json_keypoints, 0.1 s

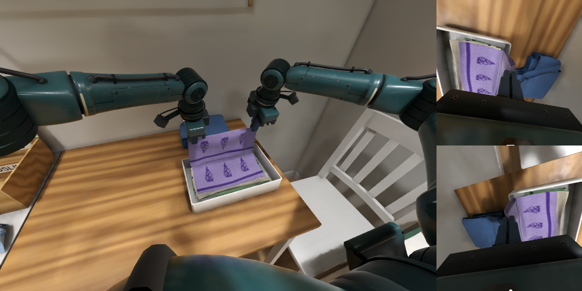R 535 -301 945, 27 0 -96, -96 0 -27, 2. L 535 -81 944, 27 0 -96, 96 0 27, 2. Base. Head -18 42. Camera 109 -26 1297, 71 -23 -67, -31 -95 0
{"right": {"points": [502.1, -300.3, 1060.4, 545.5, -300.7, 947.9, 523.9, -300.5, 941.8]}, "left": {"points": [502.3, -80.9, 1059.5, 546.1, -81.1, 947.2, 524.6, -81.0, 941.0]}, "base": [0.0, 0.0, 0.000], "head": [-0.316, 0.732]}

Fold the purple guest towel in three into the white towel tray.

{"right": {"points": [502.1, -300.3, 1060.5, 544.5, -300.7, 947.8, 524.8, -300.6, 942.2]}, "left": {"points": [502.4, -80.8, 1059.6, 545.6, -81.0, 947.1, 525.0, -81.0, 941.3]}, "base": [0.1, 0.1, 0.000]}
